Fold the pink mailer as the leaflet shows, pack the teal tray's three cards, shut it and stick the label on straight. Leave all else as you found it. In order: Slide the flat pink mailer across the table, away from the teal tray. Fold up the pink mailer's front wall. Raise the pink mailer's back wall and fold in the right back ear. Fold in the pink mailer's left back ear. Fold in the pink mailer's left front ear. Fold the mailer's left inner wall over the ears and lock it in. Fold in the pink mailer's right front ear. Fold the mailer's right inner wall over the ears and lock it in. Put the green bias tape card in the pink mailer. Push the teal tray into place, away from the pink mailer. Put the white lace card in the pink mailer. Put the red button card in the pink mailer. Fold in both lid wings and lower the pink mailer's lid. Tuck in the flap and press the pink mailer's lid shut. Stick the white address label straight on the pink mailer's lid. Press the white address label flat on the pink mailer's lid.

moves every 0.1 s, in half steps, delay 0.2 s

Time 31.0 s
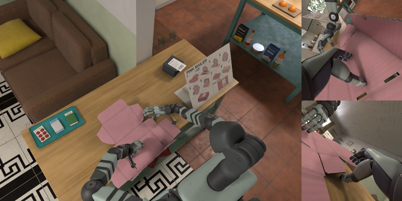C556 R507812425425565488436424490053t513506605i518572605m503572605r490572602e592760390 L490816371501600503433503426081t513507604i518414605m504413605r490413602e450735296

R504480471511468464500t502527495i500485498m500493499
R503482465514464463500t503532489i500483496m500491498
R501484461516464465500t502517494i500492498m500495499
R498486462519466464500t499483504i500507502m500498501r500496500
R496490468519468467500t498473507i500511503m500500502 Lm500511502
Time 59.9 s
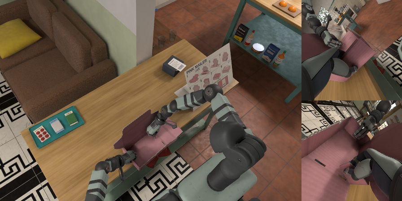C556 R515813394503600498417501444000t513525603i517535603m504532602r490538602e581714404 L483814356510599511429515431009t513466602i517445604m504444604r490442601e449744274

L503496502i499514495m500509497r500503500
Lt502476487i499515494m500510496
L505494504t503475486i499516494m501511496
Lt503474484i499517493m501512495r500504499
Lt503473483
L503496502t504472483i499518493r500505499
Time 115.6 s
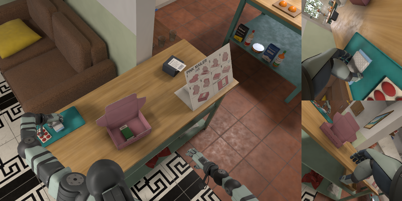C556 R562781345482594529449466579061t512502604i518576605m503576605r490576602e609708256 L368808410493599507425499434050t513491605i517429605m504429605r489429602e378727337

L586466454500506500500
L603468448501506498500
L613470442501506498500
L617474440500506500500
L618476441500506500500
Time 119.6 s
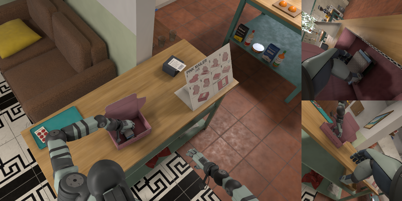C556 R562781344481594529449466579061t512502604i518576605m503576605r490576602e609708256 L475811402494599508415499447050t512491605i517429605m504429605r490429602e400739352

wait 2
Lt501493500i500505500r500501500
Lt500498500i500501500m500501500r500501500
Lt500501500i500499500m500499500r500499500
hold
Lt500501500i500499500m500498500r500498500
Li500499500r500498500
Lt500504500i500496500m500496500r500496500
Lt500507500i500492500m500493500r500493500
Lt500510500i500490500m500490500r500490500
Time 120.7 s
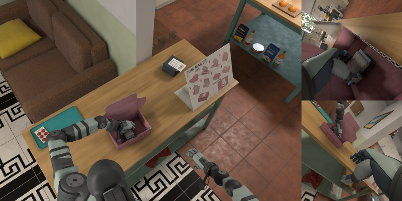C556 R562781345481594529449466579061t512502604i518576605m503576605r490576602e609708256 L475812402494599508415500447054t513494605i517427605m504427605r490427602e400739352

Lt500508500
hold
hold
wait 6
L498494499
L499476497
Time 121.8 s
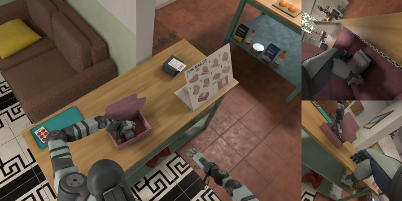C556 R562781345481594529449466579061t512502604i518576605m503576605r490576602e609708256 L476812402494599508415500447075t512505605i517417605m504416605r490416602e400739352

L500450496
L503420490
L495410481t500501500i500499501r500499500e481466501
L467426461499498502500e459468484
L434456442499494502500e435468461
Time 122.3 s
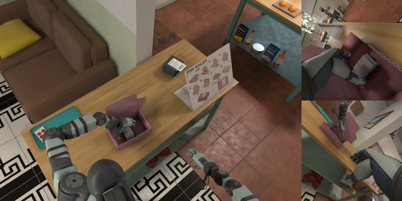C556 R562781345481594529449466579061t512502604i518576605m503576605r490576602e609708256 L476800401495599509415500447075t512505605i517417605m504416605r490416602e398735353

L408476432500494500500e416466437
L392490427500494500500
L386496438500494500500
L384496453500492500500
L383496471500492500500
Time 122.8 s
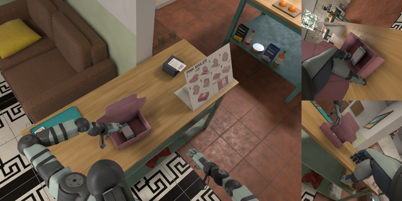C556 R562781344481594529449466579061t512502604i518576605m503576605r490576602e609708256 L455791385493599508418499443077t512506605i517416606m504416605r490416602e380725340

L380498485498494499500
L374498503498494499500
L369500516500494500500
L369500525500492500500
L370500528500492500500e495480476
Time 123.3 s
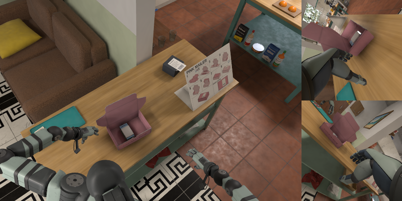C556 R562781344481594529449466579061t512502604i518576605m503576605r490576602e609708257 L426791380493600507421499439077t512506605i517416606m504416605r490416602e366710318

L369500529500494500500e499486490
L369498529500494500500e499496497
L370498528500492500500e503504511
L371500529499492502500
L370500530501494503500
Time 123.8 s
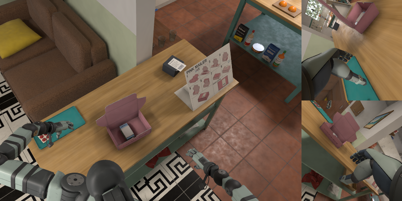C556 R562781345481594529449466579061t512502604i518576605m503576605r490576602e609708257 L387791389493600507426500433077t512506605i517416606m504416605r490416602e365705312

L382500525502494501500
L420498515
L455496507500496500500
L472496505
L473498503
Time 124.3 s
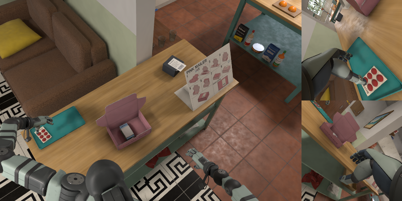C556 R562781345482594529449466579061t512502604i518576605m503576605r490576602e609708257 L359792395493600507429500430077t512506605i517416606m504416605r490416602e367710319

L472498505
L471500507501498503500
L472500505
L473506499498498499500
L477502501499498497500
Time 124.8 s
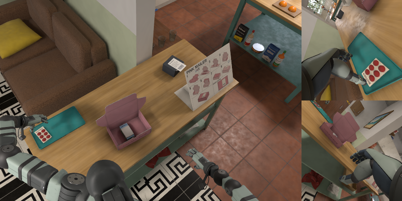C556 R562781345482594529449466579061t512502604i518576605m503576605r490576602e609708257 L351792397492599507430499429077t512506605i517416606m504416605r490416602e369715324

L486494504
hold
L500496496
hold
hold
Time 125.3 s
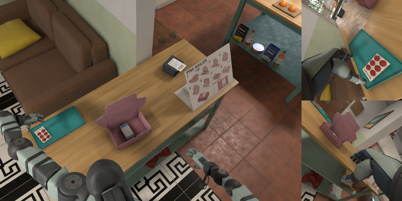C556 R562781345482594529449466579061t512502604i518576605m503576605r490576602e609708256 L347792398493600506430499428077t512506605i517416606m504416605r490416602e375720334

L501498498
hold
L502508497t500498500m500501501r500502500
L502526492501498503500i500501500e482502471
L503540490e476498461
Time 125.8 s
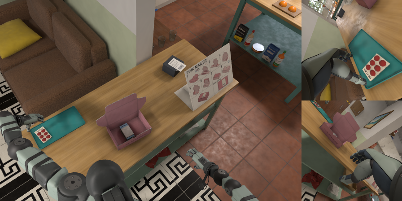C556 R562781345482594529449466579061t512502604i518576605m503576605r490576602e609708256 L347792398493600506430499428077t512506605i517416606m504416605r490416602e375720334

L504542489i500501500m500501500
L509550489t500497501i500499500
L510564490501498498500t500500499i500500499
L508568491t500498500i501500500
L502560492t500494501i500503501m500501500
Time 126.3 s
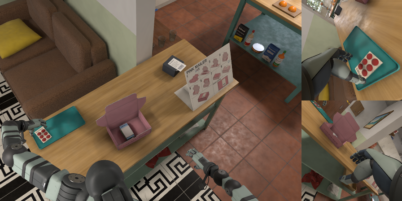C556 R562781344482594529449466579061t512502604i518576605m503576605r490576602e609708257 L348804396492599506431499427073t513503605i517416606m504418606r490417602e371722328

L500542496t500499500i500500499m500502500r500502500
L501524498t500497500i500503500m500505500r500505500
L501508498t500500499i500504499
Lt500498500i500505499m500504500r500504500
Li500496499m500501500r500501500
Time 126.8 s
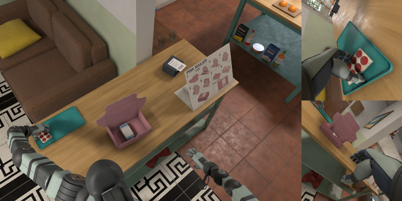C556 R562781345482594529449466579061t512502604i518576605m503576605r490576602e609708257 L349816395493600506432500427066t513499605i517420607m504421605r490420602e375732330

Lt500492500i500500501m500503499r500501500
Lt500488500i500502501m500504500
Lt500493500i500503500m500503500r500502500
Lt500493500i500505500m500503500
L500502496t500495500m500504500
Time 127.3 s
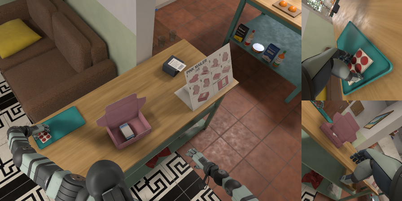C556 R562781345482594529449466579061t512502604i518576605m503576605r490576602e609708257 L349816395493600507432500427058t513492605i517419607m504424605r490423602e375733330

Lt500493499i500506500m500506499r500503500
Lm500507499r500503500
Lt500493499i500506500r500503500
Lt499491499i500506500m500508499r500501500
L500504496i500506500m500509499r500501500
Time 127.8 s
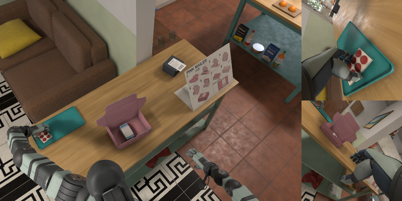C556 R562781344481594529449466579061t512502604i518576605m503576605r490576602e609708257 L349816395493600507432500427055t513491605i517421606m503424605r490426602e375733330

Lt499490499
hold
hold
L500476496
L502452497
L507436495
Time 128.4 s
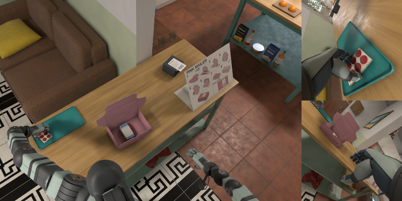C556 R562781345481594529449466579061t512502604i518576605m503576605r490576602e609708257 L349816395493600507432500427054t513491605i517423605m503425605r490426602e375733330

L524438490499502502500
L556448481499504502500
L590458475500506500500
L612466469501508498500
L622468468501508498500
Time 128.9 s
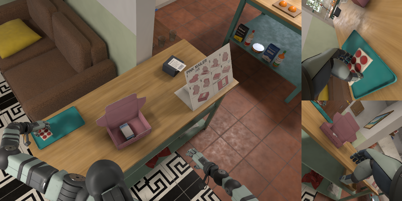C556 R562781345482594529449466579061t512502604i518576605m503576605r490576602e609708257 L357802393492599506431498428054t513491604i517424605m503425605r490426602e368715323

L626472468500508500500
L628474469500510500500
L628478469500510500500t498489499r500501500e502476492
L627484471500508500500
L629488471499506497500
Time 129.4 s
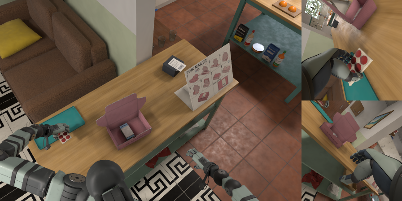C556 R562781345482594529449466579061t512502604i518576605m503576605r490576602e609708257 L389795385492599507426499433054t513491604i517424605m503425605r490426602e366702314

L629486474499506497500
L628488476501508498500
L623490482500508500500
L623492494500508500500
L620492508500506500500
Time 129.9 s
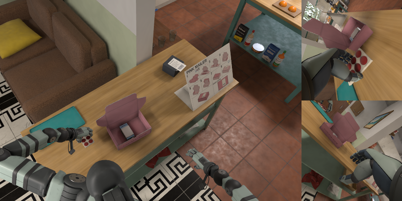C556 R562781345481594529449466579061t512502604i518576605m503576605r490576602e609708257 L422792379493599508422499438054t512491604i517424605m503425605r490426602e366704316

L616494522501506498500
L614494534501506498500
L609496548500506500500
L608496561500508500500
L606498569500508500500
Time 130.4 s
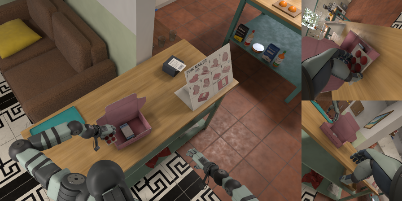C556 R562781345482594529449466579061t512502604i518576605m503576605r490576602e609708257 L453790384494599508418500443054t512491604i517424605m503425605r490426602e375723333

L603500570500506500500
L570498546500504500500
L528498516
hold
hold
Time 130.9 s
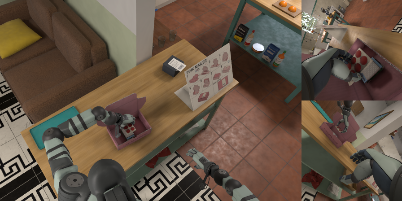C556 R563781345481594529449466579061t512502604i518576605m503576605r490576602e609708256 L477790400494600508415499447054t512491604i517424605m503425605r490426602e398734353

hold
hold
L493534508e503520495
L488566514t500489499m501509499e503530490
L486572513e503528490
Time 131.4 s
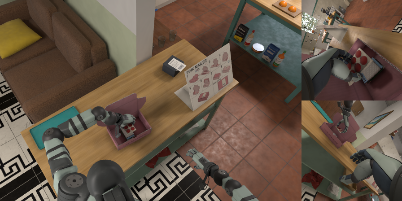C556 R562781345481594529449466579061t512502604i518576605m503576605r490576602e609708256 L477790400494599508415499447054t512491604i517424605m503425605r490426602e398735353

L489558508e507524492
L495546502
L498534499
L501518498
hold
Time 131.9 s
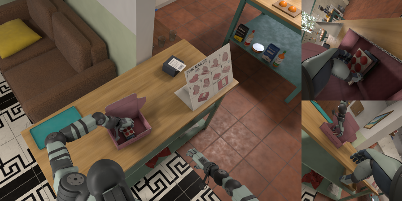C556 R562781345481594529449466579061t512502604i518576605m503576605r490576602e609708256 L474806403494600508415499447054t512491604i517424605m504425605r490426602e399741351

hold
L497498496
Lt501492500m500507500
Lt500497500i500501500m500502500
Lt500501500i500499500m500499500r500499500
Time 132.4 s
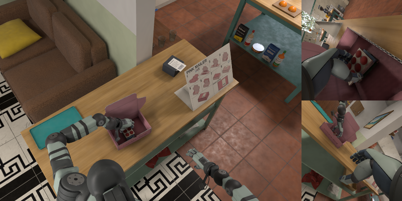C556 R562781345481594529449466579061t512502604i518576605m503576605r490576602e609708256 L474808403494599508415499447054t512491604i517424605m504425605r490426602e399742350

hold
Li500498500m500499500r500498500
Lt500501500m500499500r500498500
Lt500503500i500497500m500497500r500496500
Lt500509500i500493500m500493500r500493500
Lt500511500i500492500m500492500r500492500
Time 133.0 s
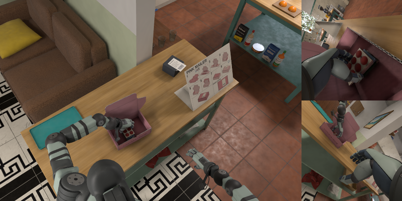C556 R562781345481594529449466579061t512502604i518576605m503576605r490576602e609708256 L474808403494599508415499447057t512493605i517423605m504423605r490425602e399742350

Lm500495500r500495500
Li500499500m500499500
Li500502500
hold
Li500501500
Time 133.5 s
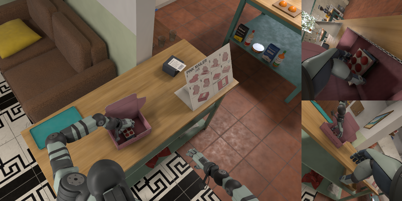C556 R562781345481594529449466579061t512502604i518576605m503576605r490576602e609708256 L474808403494599508415499447077t512505605i517414605m503416605r490417602e399742350

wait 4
L499496497
L498482499
L500464500
L503438495
L506422485t500498500i500501500m500502500r500501500e493476508
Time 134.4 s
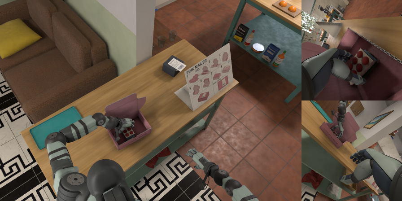C556 R562781345481594529449466579061t512502604i518576605m503576605r490576602e609708256 L474806403494599508415499447076t512505605i517416606m503416605r490417602e399741350

L508418465499498497500t500495500i500505500m500505500r500505500e487476502
L509426448498496495500t500492500i500508500m500509500r500508500e481478496
L510432434499496493500t500490500i500510500m500510500r500510500e481480494
L510438425498494492500t500489500i500510500m500511500r500511500
L509438423496494491500t500498500i501500500m500501500r500505500
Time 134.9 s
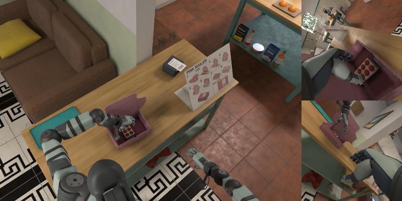C556 R562781345481594529449466579061t512502604i518576605m503576605r490576602e609708256 L476787395497600508416501445063t513499605i517423606m504423605r490422602e396735351

L511438424497494489500t500494500i500502500m500502500r500505500
L512440422497494489500t500499500m500502500r500501500e492464502
L509444427498494492500t500497500i500503500m500504500r500502500e498460508
L505464455498496495500t500498500i500504500e503472506
L501488482t500499500i500500499m500501500
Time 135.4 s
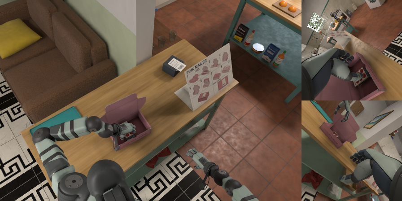C556 R562781345481594529449466579061t512502604i518576605m503576605r490576602e609708256 L480771374505600506420508441049t513491605i517429606m504430605r490431602e391728350

L499498497t500494500i500502500m500502500
Lt500499500m500501500
Lt500497500i500503500m500501500
Lt500502500i500501500 B500497505
B501492514
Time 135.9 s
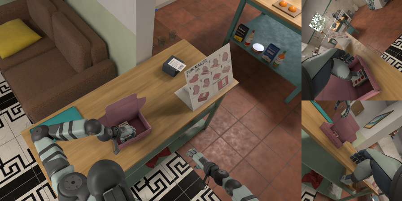C556 R562781345481594529449466579061t512502604i518576605m503576605r490576602e609708256 L480768370507600505420508440042t513487605i518431606m504433605r490432602e391724351

B503485525
B504479535
B505474545
B506469553
B507465560
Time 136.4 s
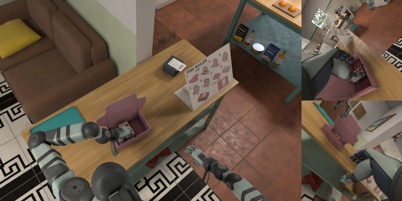C556 R561781350479594527442466574061t512502604i518576605m503576605r490576602e614708264 L477768369506600506426509434043t513489605i517432606m504433605r490432602e391724343

B508461567
B509458573
B510455577
B510454580
L502500499 B511453581
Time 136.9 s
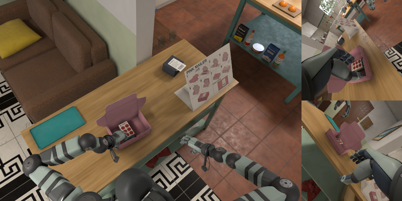C556 R557781364473594521426466558061t512502604i518576605m503576605r490576602e628708292 L471768362505600507444509418043t513489605i517432606m504433605r490432602e392724318

B511452583
B511453581
B510455578
B509458574
B508460569
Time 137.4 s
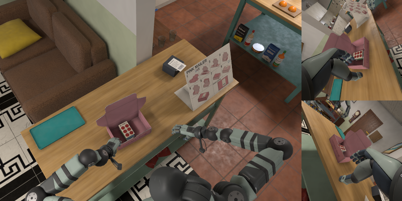C556 R547781381468594512412466534061t512502604i518576605m503576605r490576602e636708333 L466768353502600508471508405043t513489605i517432606m504433605r490432602e403724288

B508463564
B507467556
B505472548
B504477539
B503483529
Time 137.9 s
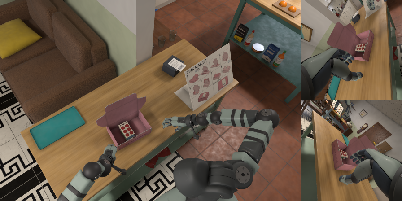C556 R536781391466594504407466512061t512502604i518576605m503576605r490576602e633708367 L463768345500600508494508401043t513489605i517432606m504433605r490432602e419724266

B502489519
B501495509
hold
hold
E496500
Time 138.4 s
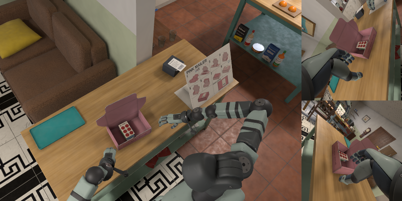C556 R532781394466594502406466505061t512502604i518576605m503576605r490576602e630708380 L463768342500600508502508400043t513489605i517432606m504433605r490432602e426724258

E477500
E446500
E411500
E382500
E363500
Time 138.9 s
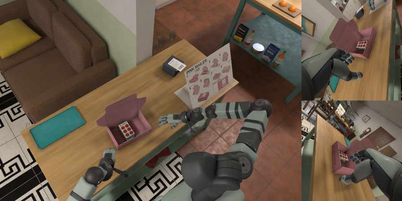C556 R532781394466594502406466505061t512502604i518576605m503576605r490576602e630708379 L463768342500600508502508400043t513489605i517432606m504433605r490432602e426724258

E357500
E365500
E388500
E421500
hold
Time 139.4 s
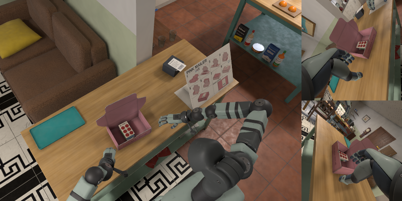C556 R532781394466594502406466505061t512502604i518576605m503576605r490576602e630708379 L463768342500600508502508400043t513489605i517432606m504433605r490432602e426724258

hold
hold
hold
hold
hold
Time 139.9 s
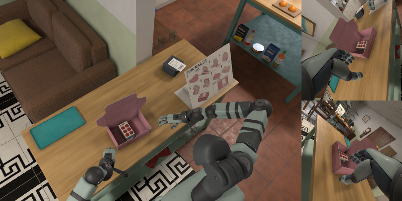C556 R532781394466594502406466505061t512502604i518576605m503576605r490576602e630708379 L463768342500600508502508400043t513489605i517432606m504433605r490432602e426724258

hold
R493496515489518510500 L487500518510484487500t500503500i500497500m500497500r500497500
R485492533476536520500 L472502538520466474500t500507500i500494500m500493500r500494500
R482490540470542524500 L465504548525458469500t500509500i500492500m500491500r500492500
R479490541471542524500 L465504548525458469500
R480492539472542523500 L468502547525458469500
R480490539472544523500 L468502547525458469500
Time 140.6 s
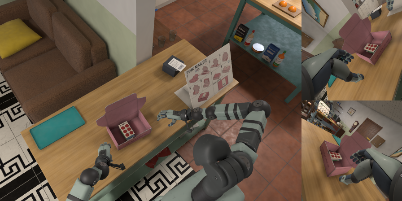C556 R528779400453588496416457533062t512502604i518576605m503576605r490576602e630711380 L457769351514596523527519406057t512495605i518426606m504426605r490425602e427727255

R481490538471544524500 L470504548525458469500e508536506
R481492538471544524500 L468504547525458469500
R481492538471544524500 L470504548525458469500
R481490538471542524500 L470504548524458471500
R482492536472542523500 L472506549525458469500
